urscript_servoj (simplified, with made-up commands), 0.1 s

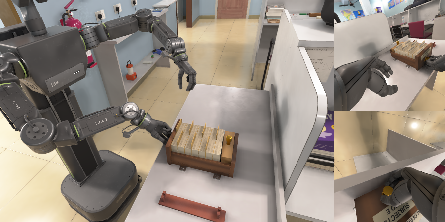R joints 60 17 -79 83 23 -53 -58, 637 14 27, 92 -21 -34, -6 78 -63, 23, tips 13 21 104, 20 56 105, 5 57 105, -8 34 55, -18 32 50. L joints 105 63 -117 97 100 -28 28, 585 248 140, 2 -43 -90, -99 15 -9, 28, tips 12 -19 104, 20 -59 105, 5 -59 106, -8 -34 55, -17 -32 50. Torso joints 707. Base. Camera 962 -442 598, -46 66 -59, 85 52 -8
right: servoj([1.0464, 0.2881, -1.3767, 1.4539, 0.3991, -0.9337, -1.0160])
right: rq_move(184)
right: set_thumb([0.013, 0.021, 0.104])
right: set_index([0.020, 0.056, 0.105])
right: set_middle([0.005, 0.057, 0.105])
right: set_ring([-0.008, 0.034, 0.055])
right: set_little([-0.018, 0.032, 0.050])
left: servoj([1.8274, 1.1025, -2.0337, 1.6978, 1.7468, -0.4893, 0.4803])
left: rq_move(168)
left: set_thumb([0.012, -0.019, 0.104])
left: set_index([0.020, -0.059, 0.105])
left: set_middle([0.005, -0.059, 0.106])
left: set_ring([-0.008, -0.034, 0.055])
left: set_little([-0.017, -0.032, 0.050])
set_torso([0.707])
set_base([0.000, 0.000, 0.0000])

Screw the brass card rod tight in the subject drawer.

right: servoj([1.0060, 0.3378, -1.3130, 1.4719, 0.4710, -0.8045, -0.9842])
right: rq_move(236)
right: set_thumb([0.013, 0.029, 0.102])
right: set_index([0.020, 0.052, 0.104])
right: set_middle([0.005, 0.053, 0.104])
right: set_ring([-0.008, 0.034, 0.053])
right: set_little([-0.017, 0.033, 0.048])
left: servoj([1.8289, 1.1019, -2.0346, 1.6997, 1.7437, -0.4892, 0.4843])
left: set_thumb([0.012, -0.018, 0.104])
left: set_little([-0.018, -0.033, 0.049])
set_base([0.000, 0.000, -0.0001])
